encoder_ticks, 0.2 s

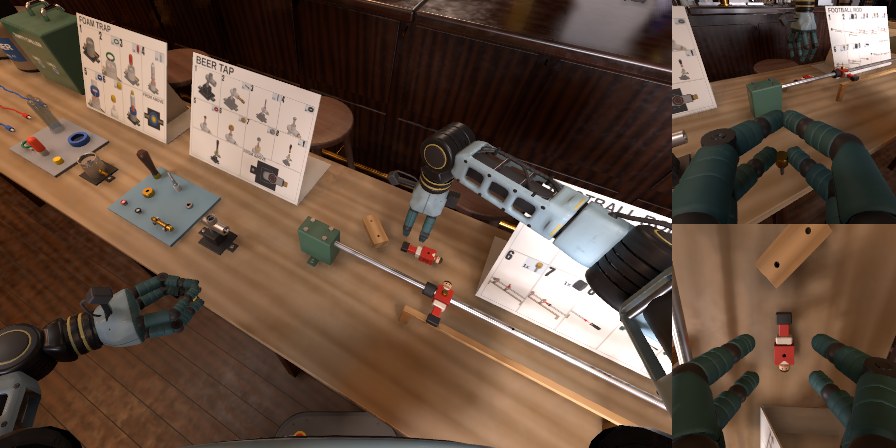R joints 57 33 -67 78 63 -88 66, 531 -189 120, 0 0 -100, 90 -44 0, 46, tips 19 -31 131, 19 31 131, -19 31 131, -19 -31 131. L joints -38 20 29 118 106 -73 3, 336 249 184, 51 -82 -27, -85 -52 0, 0, tips 19 5 131, 19 -6 131, -19 -13 131, -19 10 131. Torso joints 821. Base. Head 0 54. Camera 125 0 691, 58 0 -81, 0 -100 0
2698,2425,1287,2936,2763,1050,2797,46,19,-31,131,19,31,131,-19,31,131,-19,-31,131,1612,2272,2374,3388,3257,1221,2085,0,19,5,131,19,-6,131,-19,-13,131,-19,10,131,821,0,0,2048,2047,2668

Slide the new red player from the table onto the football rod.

2657,2397,1270,2867,2734,1119,2771,50,19,-33,131,19,33,131,-19,33,131,-19,-33,131,1612,2272,2374,3388,3258,1221,2085,0,19,-3,128,19,6,126,-19,-2,127,-19,-2,126,821,0,0,2048,2048,2666
